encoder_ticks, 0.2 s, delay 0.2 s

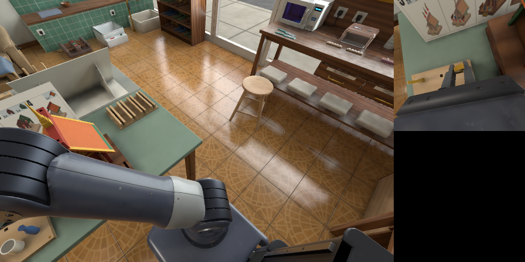R joints -52 49 72 -41 43 80, 511 417 95, 57 0 -82, -1 -100 0, 20. Torso joints 466. Base. Camera -6 102 684, 43 -43 -79, -70 -71 0
1455,2609,2870,1581,2543,2955,20,466,0,0,2048

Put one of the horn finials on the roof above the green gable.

1459,2590,2873,1596,2545,2919,0,466,0,0,2048
